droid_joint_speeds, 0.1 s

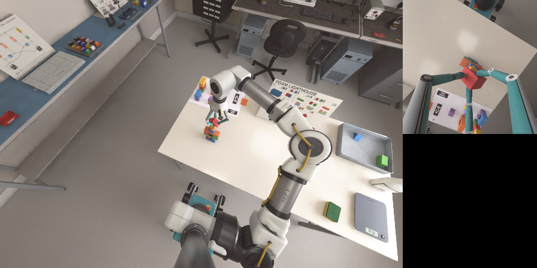R joints 128 8 -109 74 -56 87 154, 535 99 273, 0 0 -100, 8 100 0, 33, tips 0 -20 199, 23 11 199, -21 10 199. Torso joints 267. Camera 130 19 989, 38 16 -91, 38 -93 0

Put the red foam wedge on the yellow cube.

[-0.01, 0.01, -0.01, 0.03, -0.01, -0.02, 0.01, 0.89, 0.000, 0.000, 0.000, 0.000, 0.000, 0.000, 0.000, 0.000, 0.000, 0.000]
